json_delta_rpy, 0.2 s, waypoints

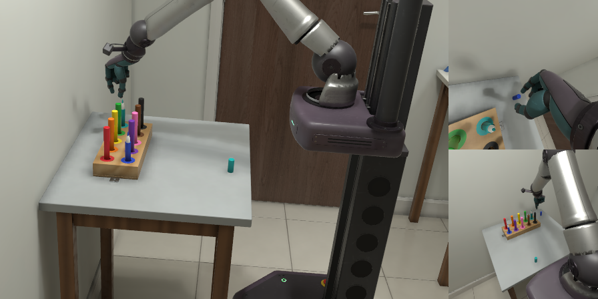R 674 -220 119, 0 0 -100, 71 -71 -1, 16, tips 15 25 124, 15 68 126, 7 43 74, -10 40 66, -21 39 59. Base. Camera 344 1515 790, -1 -90 -44, -100 -3 8

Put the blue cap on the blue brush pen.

{"arm": {"position": {"x": 5.4, "y": -44.4, "z": -47.0}, "rotation": {"roll": -1.1, "pitch": -0.7, "yaw": -0.1}, "thumb": {"thumb_x": 0.2, "thumb_y": -0.1, "thumb_z": 0.0}, "index": {"index_x": -0.6, "index_y": -0.4, "index_z": 0.0}, "middle": {"middle_x": -0.1, "middle_y": -0.8, "middle_z": -1.0}, "ring": {"ring_x": -0.1, "ring_y": -0.1, "ring_z": 0.0}, "little": {"little_x": -0.3, "little_y": 0.0, "little_z": -0.6}}, "base": {"forward": -0.5, "left": -0.4, "turn_left": 0.0}}
